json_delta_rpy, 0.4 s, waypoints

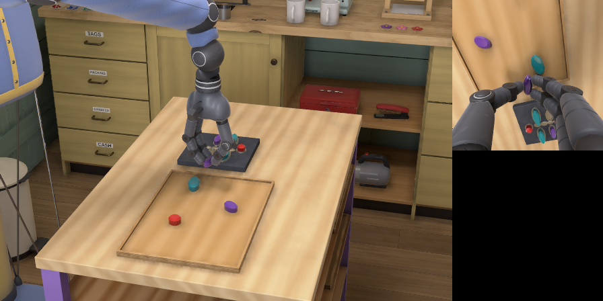R 718 153 85, -1 0 -100, -100 0 1, 11, tips 0 -18 176, 15 16 178, -15 15 178. Base. Camera 1638 -1206 930, -48 75 -45, 84 54 -1

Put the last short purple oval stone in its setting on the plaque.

{"arm": {"position": {"x": -57.7, "y": 92.8, "z": -2.2}, "rotation": {"roll": 0.2, "pitch": 0.0, "yaw": 13.2}, "grip": 0.00, "thumb": {"thumb_x": 0.0, "thumb_y": 7.3, "thumb_z": -2.9}, "index": {"index_x": 0.0, "index_y": -6.9, "index_z": -2.2}, "middle": {"middle_x": 0.0, "middle_y": -5.4, "middle_z": -2.1}}}
